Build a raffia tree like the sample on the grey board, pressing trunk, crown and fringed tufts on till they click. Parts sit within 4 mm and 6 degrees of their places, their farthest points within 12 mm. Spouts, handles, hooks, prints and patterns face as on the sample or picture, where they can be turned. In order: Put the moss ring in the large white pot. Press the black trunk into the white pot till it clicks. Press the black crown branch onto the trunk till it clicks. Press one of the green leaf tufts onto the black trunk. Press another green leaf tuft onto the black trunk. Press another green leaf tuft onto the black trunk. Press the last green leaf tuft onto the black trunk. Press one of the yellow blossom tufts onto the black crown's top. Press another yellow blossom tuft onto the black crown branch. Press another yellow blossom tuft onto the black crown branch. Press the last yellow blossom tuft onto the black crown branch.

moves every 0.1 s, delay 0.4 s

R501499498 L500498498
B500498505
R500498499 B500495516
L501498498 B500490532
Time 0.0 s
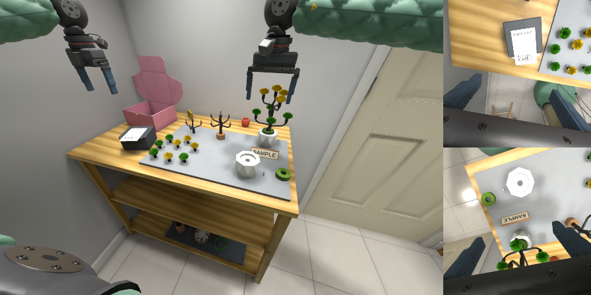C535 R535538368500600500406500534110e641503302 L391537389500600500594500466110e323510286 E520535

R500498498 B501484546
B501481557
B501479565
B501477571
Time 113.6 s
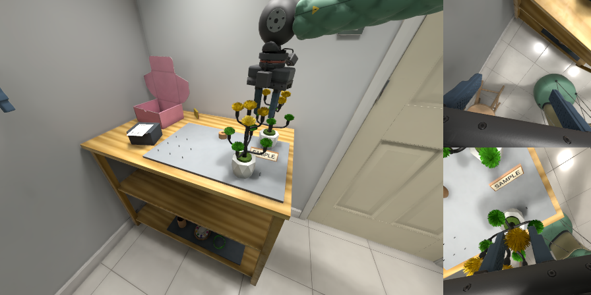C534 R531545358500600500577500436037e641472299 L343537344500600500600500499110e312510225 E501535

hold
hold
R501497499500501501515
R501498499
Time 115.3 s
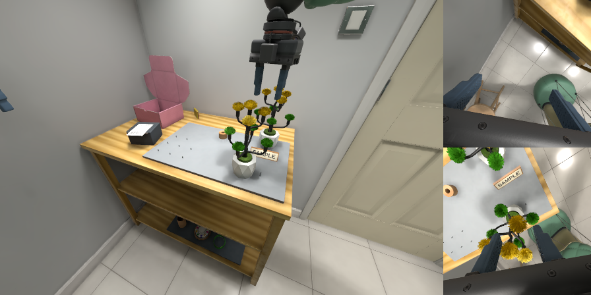C534 R531530357499600500576500435052e641468294 L343537344500600500600500499110e313510224 E501535

hold
hold
hold
hold
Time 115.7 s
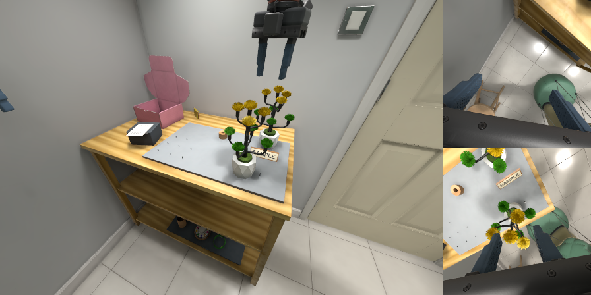C534 R531518358499600500576500435052e640465291 L343537344500600500600500499110e313510224 E501535

hold
hold
hold
hold
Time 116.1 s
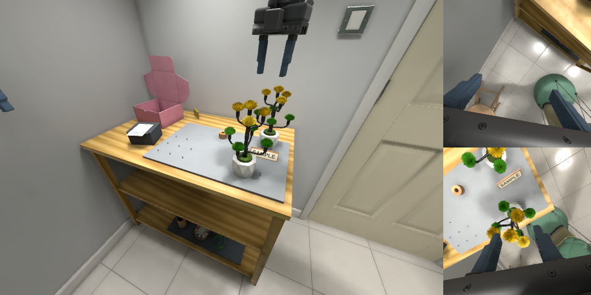C534 R531517358499600500576500435052e640465291 L343537344500600500600500499110e313510224 E501535

hold
hold
hold
hold
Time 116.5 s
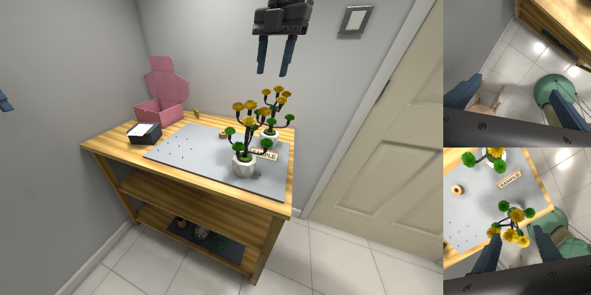C534 R531517358499600500576500435052e640465291 L343537344500600500600500499110e313510224 E501535

done
